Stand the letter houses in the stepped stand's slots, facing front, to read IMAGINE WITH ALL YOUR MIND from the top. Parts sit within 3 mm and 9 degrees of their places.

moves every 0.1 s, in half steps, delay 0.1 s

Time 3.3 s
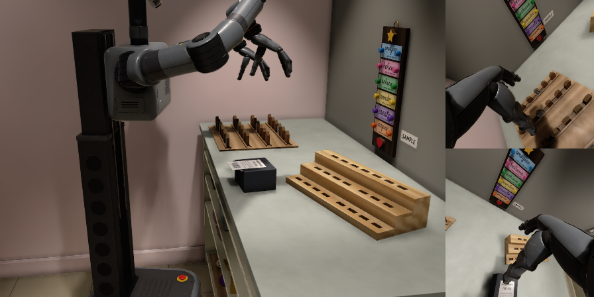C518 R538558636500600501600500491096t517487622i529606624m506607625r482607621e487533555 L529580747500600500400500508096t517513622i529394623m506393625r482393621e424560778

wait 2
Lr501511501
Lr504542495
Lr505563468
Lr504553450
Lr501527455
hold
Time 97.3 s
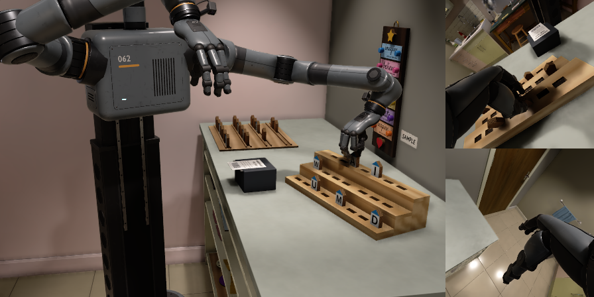C518 R490542485501600500552500415096t517487622i529606623m506607625r482607621e394517478 L598613583505600503592494539019t517471624i525435625m506436625r487460566e548556638

L499460502497500507500e504480500
L498454506494498510500t500501500i500499500m500499500e505466504
L488462532495486507500e491448539
L474476556499472504500e469456574
L461486573499464502500e447496591
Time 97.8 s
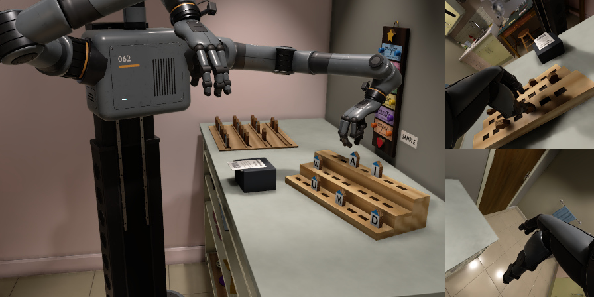C518 R490542485500600500552500415096t517487622i529606623m506607625r482607621e394518478 L595604589500600500587500549021t516472624i525434625m506435625r487460566e546547646

L456494586500458500500e427528598
L455502598500454500500
L452506606500450500500
L448506613502448501500e386538584
L445506618501444503500
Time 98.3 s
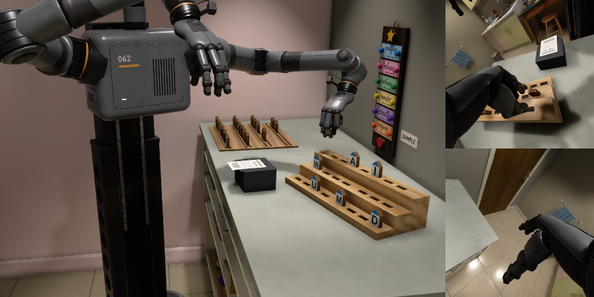C518 R490542485500600500552500415096t517487622i529606623m506607625r482607621e394517478 L582604615500600500558500581021t516472624i525434625m506435625r487460566e521555672

L445508618499444502500e370546552
L444512616500446500500e369552533
L444514616502446501500e375554513
L444514616501444503500e381556497
L444514616499444502500e390542489
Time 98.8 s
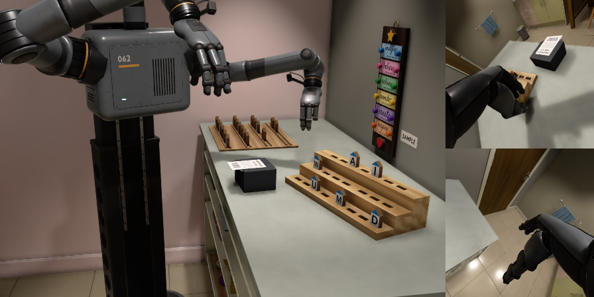C518 R490542485501600500552500415096t517487622i529606623m506607625r482607621e394517478 L567607647500600500510500600021t516472624i525434625m506435625r487460566e487569679

L444514616500446500500e404540477
L444514616502446501500e414534473
L445516614501444503500e425528471
L445516614501444503500e439528470
L445516614500446500500e448518473
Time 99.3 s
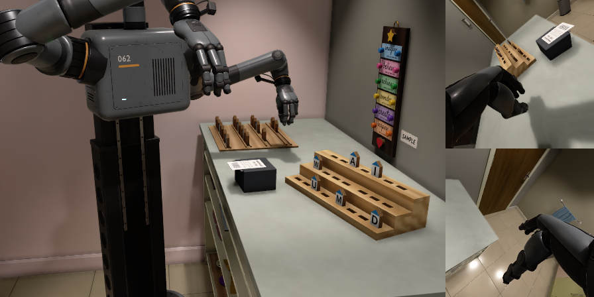C518 R489542485501600500552500415096t517487622i529606623m506607625r482607621e394517478 L552610678500600500459500591021t516472624i525434625m506435625r487460566e464578672

L445518614500446500500
L444516616502446501500e463504484
L444516616502446501500e480516479
L445516614500444500500e493520480
L445516614500444500500e501518486
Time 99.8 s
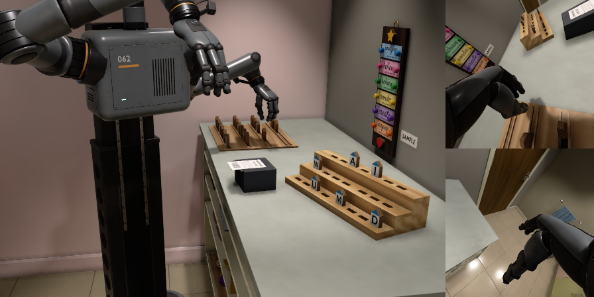C518 R489542485501600500552500415096t517487622i529606623m506607625r482607621e394517478 L537615709500600499419501559021t516472624i525434625m506435625r487460566e456581667

L447516614502446501500e509514493
L446516616502446501500e518512498
L446516616502444501500e524506505
L447516614502444501500e529500509
L454514600502452501500e524492516
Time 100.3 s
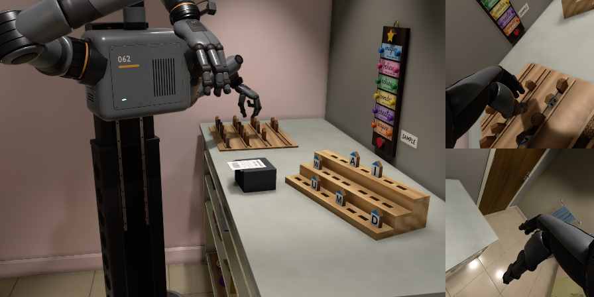C518 R489542485501600500552500415096t517487622i529606623m506607625r482607621e394517478 L521619740500600499401500511021t516472624i525434625m506435625r487460566e461583667

L463514584502460501500e516484519
L472508566502468501500
L482504547503478499500
L492502525504488500500
hold
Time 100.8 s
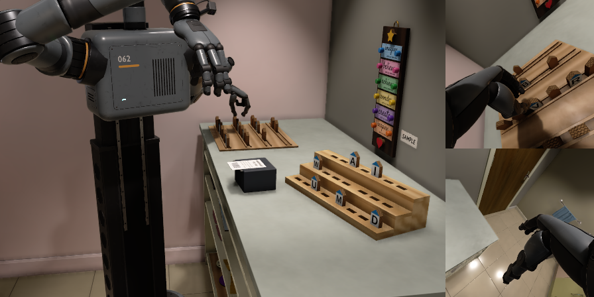C518 R489542485501600500552500415096t517487622i529606623m506607625r482607621e394517478 L514622755501600499401500485021t516472624i525434625m506435625r487460566e464579671

hold
hold
hold
hold
L502500484
L505500465
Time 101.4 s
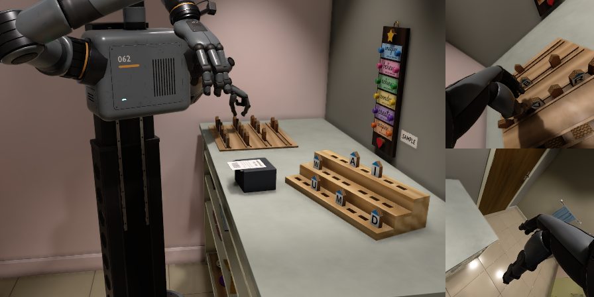C518 R489542486501600500552500415096t517487622i529606623m506607625r482607621e394517478 L514622754500600500401500485021t516472624i525434625m506435625r487460566e463580670

L507502449
L511504440
L508504447
L506502462
L503502482
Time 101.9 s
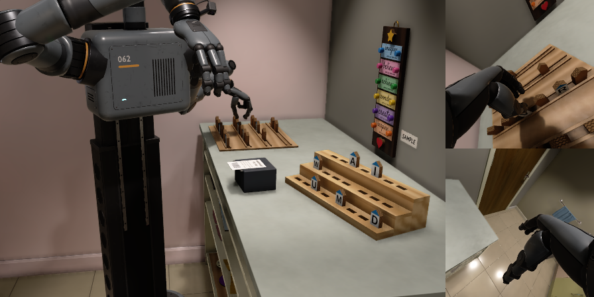C518 R489542485501600500552500415096t517487622i529606623m506607625r482607621e394517478 L516622742500600501401500485021t516472624i525434625m506435625r487460566e457588660

L500502494
hold
hold
hold
L501518492500498500500
